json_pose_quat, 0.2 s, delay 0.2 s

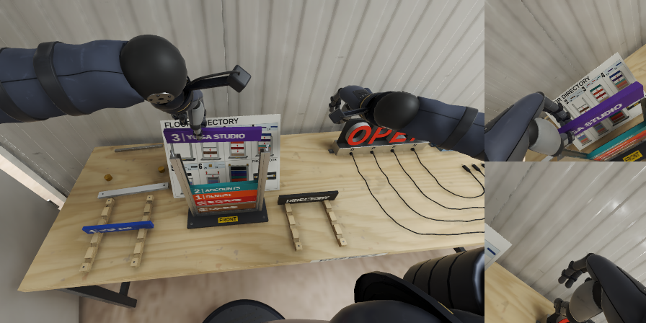R 527 -444 331, 39 -18 -90, 89 -16 42, 24, tips 15 27 124, 24 66 125, 6 67 125, -10 40 66, -21 39 60. L 489 -33 396, 4 -1 -100, -98 20 -4, 6, tips 15 -37 124, 24 -57 125, 10 -58 125, -10 -34 65, -21 -40 52. Base. Head -17 49. Camera 125 -24 698, 63 -19 -76, -29 -96 0
{"right": {"position": [0.527, -0.444, 0.331], "rotation": [0.198, 0.757, 0.616, 0.096], "gripper": 0.024, "thumb": [0.015, 0.027, 0.124], "index": [0.024, 0.066, 0.125], "middle": [0.006, 0.067, 0.125], "ring": [-0.010, 0.040, 0.066], "little": [-0.021, 0.039, 0.060]}, "left": {"position": [0.489, -0.033, 0.396], "rotation": [0.010, -0.633, 0.774, -0.015], "gripper": 0.006, "thumb": [0.015, -0.037, 0.124], "index": [0.024, -0.057, 0.125], "middle": [0.010, -0.058, 0.125], "ring": [-0.010, -0.034, 0.065], "little": [-0.021, -0.040, 0.052]}, "base": [0.000, 0.000, 0.000], "head": [-0.296, 0.856]}

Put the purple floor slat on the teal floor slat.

{"right": {"position": [0.527, -0.443, 0.331]}, "left": {"position": [0.483, -0.042, 0.383], "rotation": [0.008, -0.633, 0.774, -0.011], "gripper": 0.000, "thumb": [0.019, -0.070, 0.107], "index": [0.020, -0.039, 0.117], "middle": [0.005, -0.041, 0.116], "ring": [-0.010, -0.034, 0.064]}}
